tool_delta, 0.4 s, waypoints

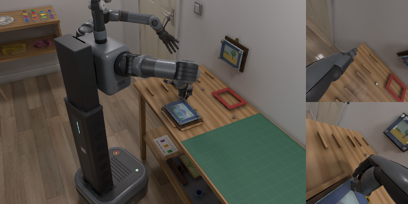R 193 1010 1339, 0 100 0, 57 -1 82, 16, tips 16 30 124, 25 62 126, 6 63 125, -13 41 67. L 157 839 1675, 56 50 -67, -22 -68 -70, 27, tips 58 -103 74, 33 -140 101, 6 -153 101, -22 -144 97. Base. Camera 1867, 0 61 79, 100 0 0

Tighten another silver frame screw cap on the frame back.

R500501500500500517495t500500499i500499499m500492500r500500500 L500500500500500500499t500500500i501497496m500501501r500500500 B500500500
